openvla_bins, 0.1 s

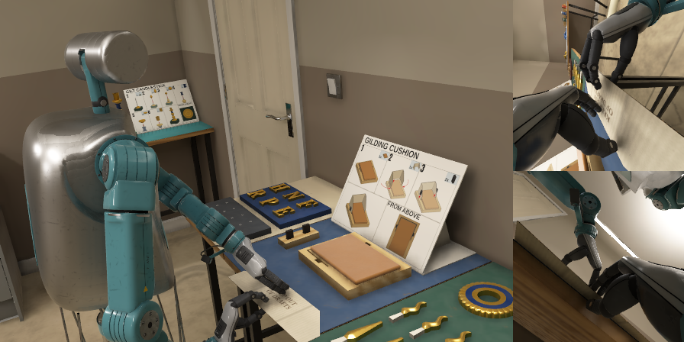R 14 331 1248, 88 -24 40, -11 -94 -33, 18, tips 15 30 124, 21 63 126, 4 63 125. L 50 289 1309, 66 57 49, -41 -26 87, 61, tips 15 -9 124, 20 -85 126, 4 -85 125. Base. Camera 1519, -11 -94 -32

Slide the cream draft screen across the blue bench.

128 128 128 128 128 128 49 128 128 128 128 128 128 128 128 128 128 128 128 128 128 128 161 128 128 128 128 128 128 128 128 128 128 128 128
